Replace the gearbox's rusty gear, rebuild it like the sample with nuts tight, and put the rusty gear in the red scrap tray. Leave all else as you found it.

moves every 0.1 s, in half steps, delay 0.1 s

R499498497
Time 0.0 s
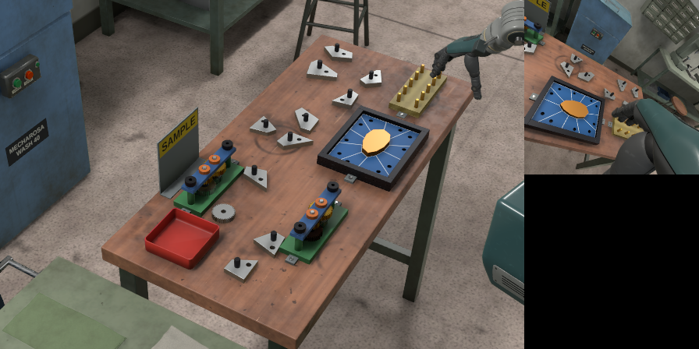C541 R612775657499600500431499573096t515488623i521606624m504606625r487607622l472604602e700770646

B502505502
B506516507
B512532513
B517546519
B519554522
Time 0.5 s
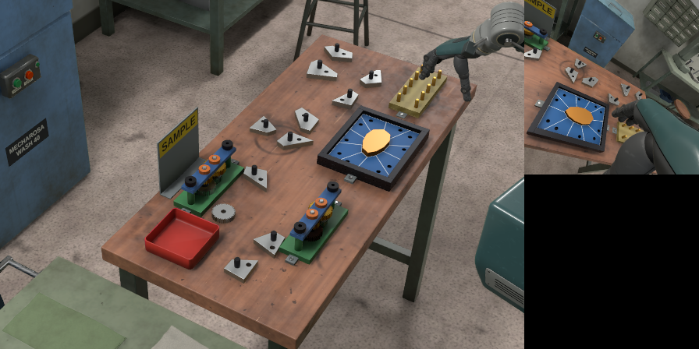C541 R602774653499600500430499571096t515488623i521606624m504606625r487607622l472604602e692770645

B519554522
B517548519
B513535514
R509500500 B507519508
hold
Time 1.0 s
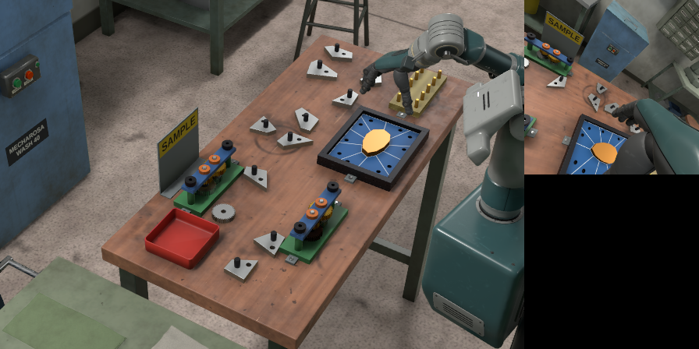C541 R569774639500600500425500566096t515488623i521606624m504606625r487607622l472604602e659770636

hold
hold
hold
hold
hold
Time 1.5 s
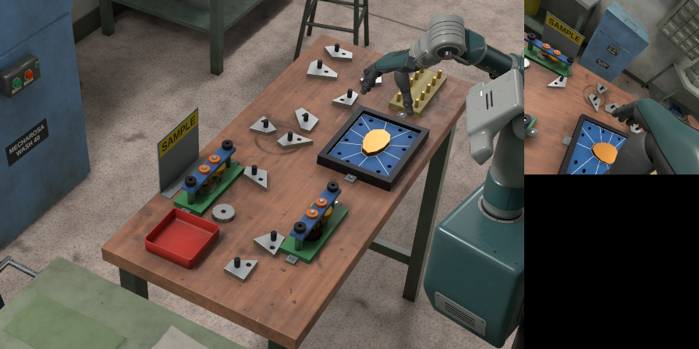C541 R571775640499600500425499566096t515488623i521606624m504606625r487607622l472604602e659770636

hold
hold
hold
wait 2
Rr500498500
Ri501500500m501500500r500475500l501490505
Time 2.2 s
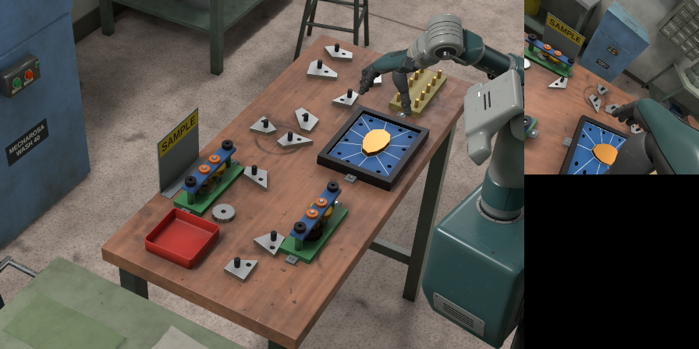C541 R570775639499600500425499566096t515488623i521606624m504606625r487607622l472604602e659770637

Ri502500500m502500500r501445484l504460505
Ri502500500r502442458l507438483
Rr502464448l506450456
Rr501489463l503477457
Rr501499485l500498475
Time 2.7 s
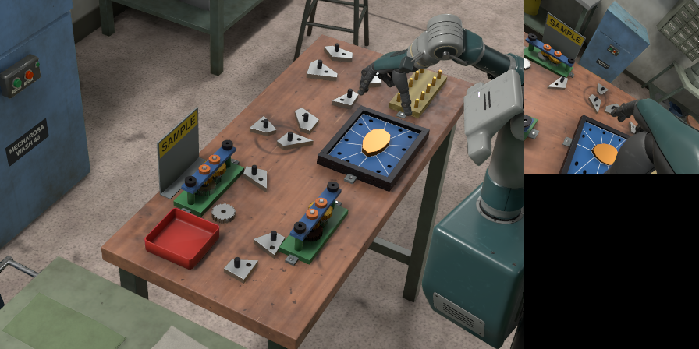C541 R570775639499600500425499566096t515488623i523606624m506606625r489541575l479538575e659770637

Rr501500496l500500494
R500500496500502500500t500503501i500494501m500497500l500501496
R499502495500512500500t500509501i500488501m500491500r500500499
R496504491501528498500t500512501i501486501m500488500
R492510486501546498500t500512500i501488500m500488500
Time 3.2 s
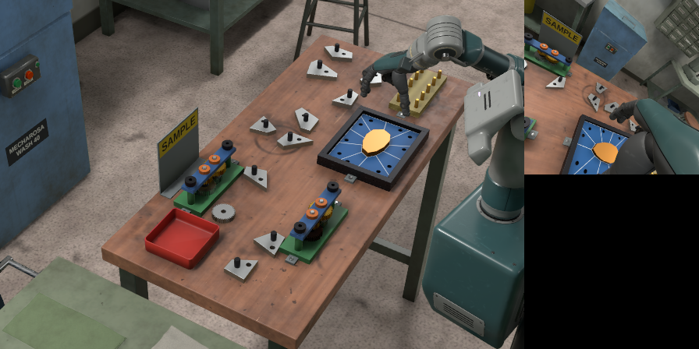C541 R570775639499600500429499570089t515494624i523596626m506600625r490540566l478539560e658770637

R489514482501560498500t500511500i500489500m500488500e452486516
R489514482500562500500t500512500i500489500m500488500
R491512483500560500500t500514500i500489500m501488500
R491514483498556499500t500512500i500488500m501488500
R489514482499558497500t500510500i500495500m500488500e484394496
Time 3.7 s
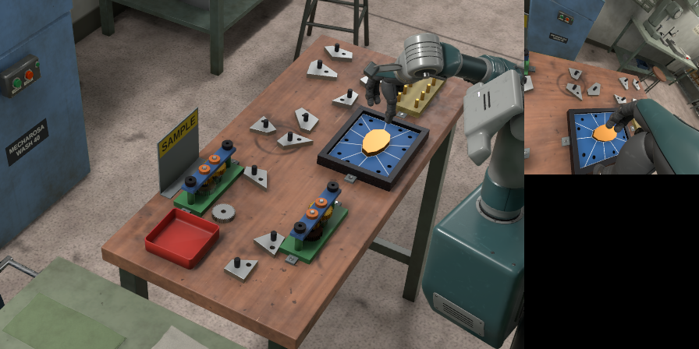C541 R568778636500600500471500596050t515514624i524577626m506581625r490540566l478539560e646767640

R492512482501560498500t500503500i500495500m500495500e482378487
R492514482500566500500t500502500m500496500e469386482
R489516482498574499500t500499500i500499500m500499500e450396478
R488520481498586499500t500507499i499496499m500495499r500500499e431402472
R486522476501596498500t500502500i500500499m500499500r499500500e418414470
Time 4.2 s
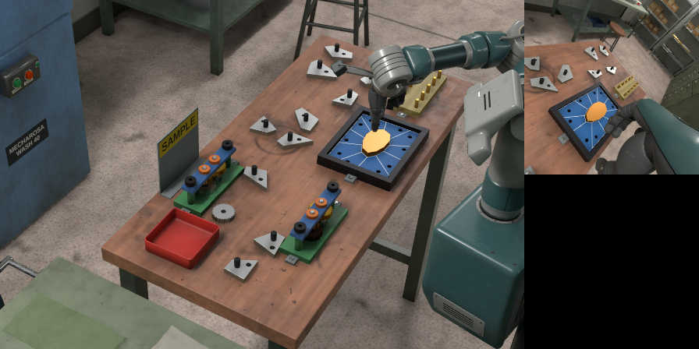C541 R565782632500600499527501596037t515520624i524571626m506571625r490540566l478539560e637741637

R485522473502600497500t500505499i500497499m500498499r499500500e418430467
R484522475501600498500t500499500i500502500m500502500r500500501e422436460
R486522476501600498500e432454466
R486520476501600498500t500499501i500502501e444484482
R486522476500598500500e455508498
